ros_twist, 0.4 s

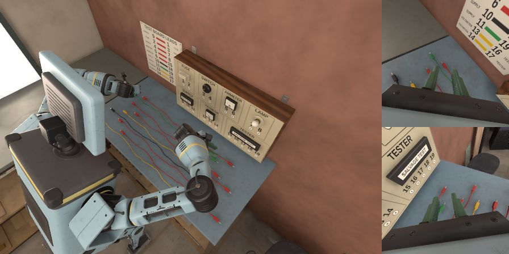R 572 -317 179, 46 -54 -70, -77 -64 -1, 30. L 575 315 184, 55 48 -68, 69 -73 4, 32. Base. Camera 107 -588 1099, 43 40 -81, 68 -73 0

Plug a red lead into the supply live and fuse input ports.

right_twist: {linear: {x: 0.111, y: -0.069, z: -0.130}, angular: {x: 0.02, y: 0.03, z: -0.53}}
right_gripper: {position: 0.030}
left_twist: {linear: {x: 0.107, y: 0.074, z: -0.128}, angular: {x: -0.08, y: 0.09, z: 0.62}}
left_gripper: {position: 0.032}
cmd_vel: {linear: {x: 0.000, y: 0.000}, angular: {z: 0.000}}
